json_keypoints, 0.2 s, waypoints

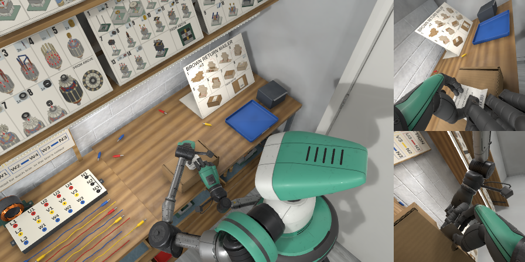R 471 -9 103, 83 -36 -43, 46 0 89, 10, tips 14 32 124, 23 56 124, 5 58 124, -10 43 56, -22 42 50. L 528 -13 91, 1 0 -100, -68 73 -1, 34, tips 15 -22 125, 24 -71 125, 7 -70 125, -10 -41 66, -21 -39 60. Base. Camera -110 576 1410, 44 -43 -79, -69 -73 1
{"right": {"points": [371.6, 34.5, 154.3, 464.4, -8.8, 90.0, 478.0, -8.8, 116.5], "thumb": [14.3, 32.0, 123.9], "index": [22.6, 55.8, 123.8], "middle": [5.0, 57.8, 124.2], "ring": [-10.2, 42.7, 55.9], "little": [-21.9, 41.8, 50.5]}, "left": {"points": [527.0, -12.7, 211.0, 509.8, 6.3, 90.8, 546.5, -32.8, 91.3], "thumb": [14.6, -21.9, 124.7], "index": [23.6, -70.5, 125.2], "middle": [6.6, -70.4, 124.8], "ring": [-10.1, -40.5, 66.0], "little": [-21.3, -39.3, 59.9]}, "base": [0.0, 0.0, 0.000]}

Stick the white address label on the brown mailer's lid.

{"right": {"points": [371.7, 34.8, 154.3, 464.9, -8.5, 90.9, 477.5, -8.6, 115.5], "thumb": [13.7, 35.4, 122.7], "index": [22.7, 56.3, 123.9], "middle": [5.0, 58.2, 124.3], "ring": [-10.3, 43.0, 55.8], "little": [-21.4, 41.4, 50.6]}, "left": {"points": [527.8, -11.5, 203.4, 510.1, 7.5, 83.4, 545.7, -30.3, 83.4], "thumb": [16.6, -25.4, 123.7], "index": [23.6, -71.6, 125.7], "middle": [7.0, -71.6, 125.6], "little": [-21.1, -39.3, 60.0]}, "base": [0.1, 0.0, 0.000]}
